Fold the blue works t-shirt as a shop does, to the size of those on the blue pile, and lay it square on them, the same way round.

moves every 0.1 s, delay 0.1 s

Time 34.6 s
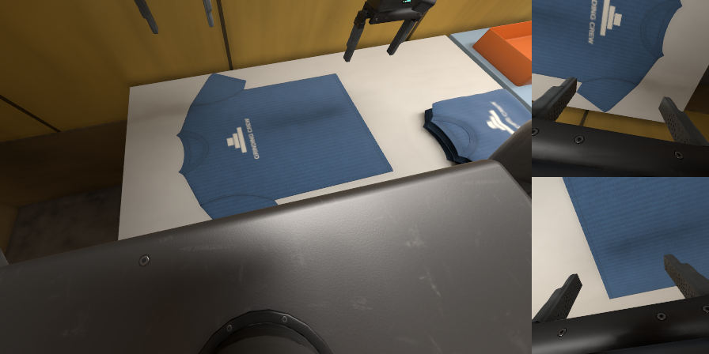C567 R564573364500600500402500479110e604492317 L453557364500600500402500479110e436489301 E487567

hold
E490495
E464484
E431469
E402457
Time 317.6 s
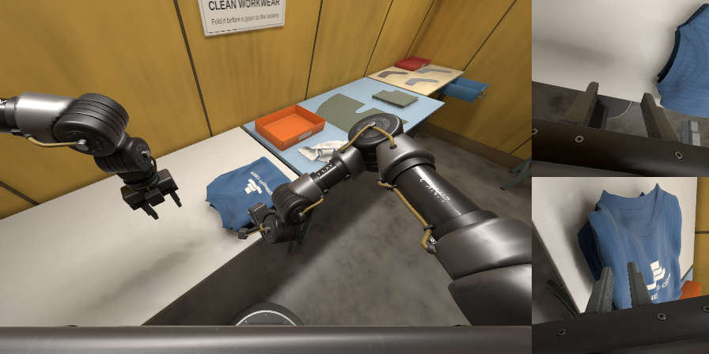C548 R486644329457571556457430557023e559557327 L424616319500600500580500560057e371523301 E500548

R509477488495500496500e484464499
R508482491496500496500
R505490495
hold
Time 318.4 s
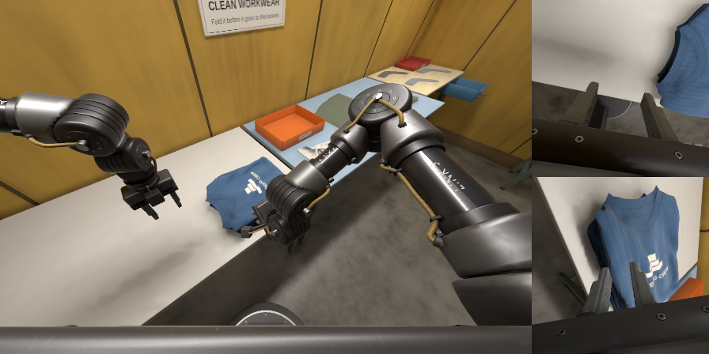C548 R490635324461576552454435560026e554546327 L424616319500600500580500560057e371523301 E500548

R510496500497500498504
R518494501496500497500
R524493501495500496508
R530491502493500495500
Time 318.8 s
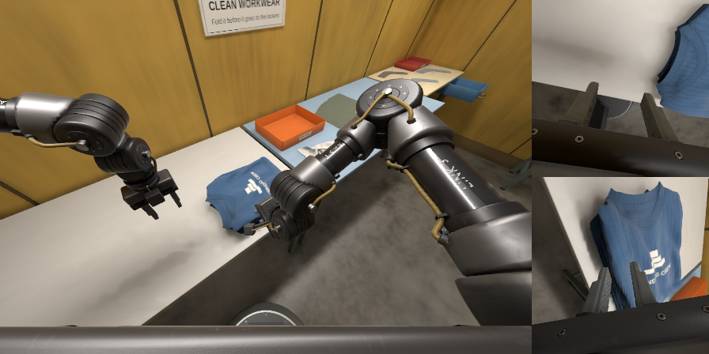C548 R494633324463579549452439563030e558543327 L425616319500600500580500560057e371524301 E500548

R535490502492500494503
R538488503492500493500
R539488503492500493504
R539488502491500493500
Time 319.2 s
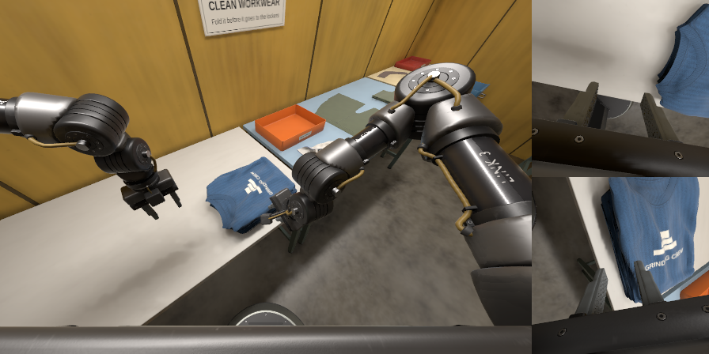C548 R509629325470587539447451569041e577534324 L424616319500600500580500560057e371524301 E500548

R540488502491500493504e540479487
R540487503491500493500e537479485
R539487502491500493503e535480484
R539487502491501493500
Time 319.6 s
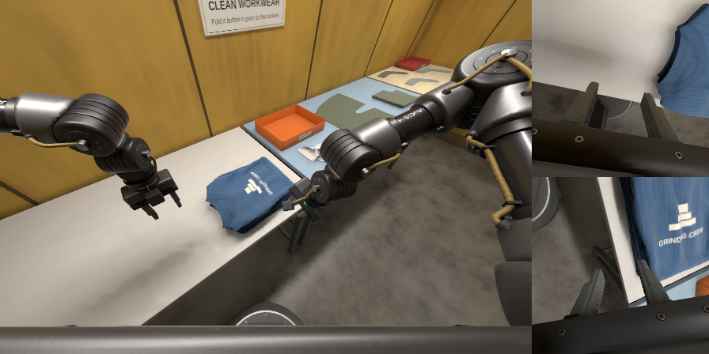C548 R525624326479594528443465574048e593526318 L424616319500600500580500560057e371523301 E500548

R539488502492501493504
R538488503492500494500
R537488502492500494500
R533489502492500494500
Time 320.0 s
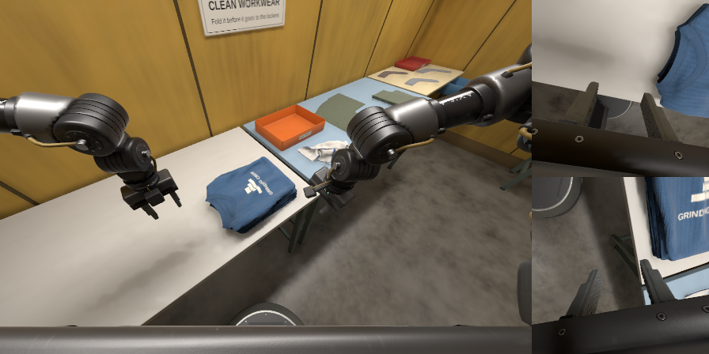C548 R542618327487598516441479578052e605521311 L424616319500600500580500560057e371523301 E500548

R527491501494500495503
R520493502496500496500e507491492
R514496501497500497500
R508497501
